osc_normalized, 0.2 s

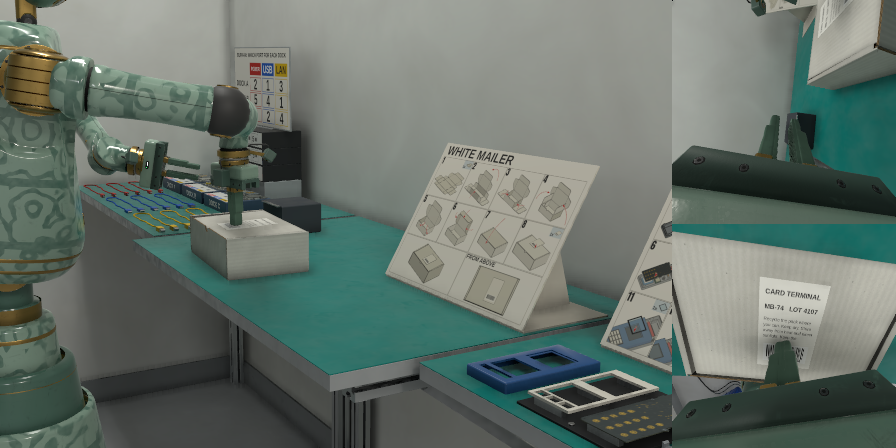R 469 -37 96, 1 0 -100, 35 -93 0, 0. L 441 207 170, 90 -40 -18, -16 8 -98, 14. Base. Camera -61 -1791 450, 39 90 -20, 92 -40 0

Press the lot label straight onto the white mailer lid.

[-0.091, 0.000, 0.001, 0.000, 0.000, 0.000, 1.00, 0.000, 0.000, 0.000, 0.005, -0.002, 0.004, 0.74, 0.000, 0.000, 0.000]
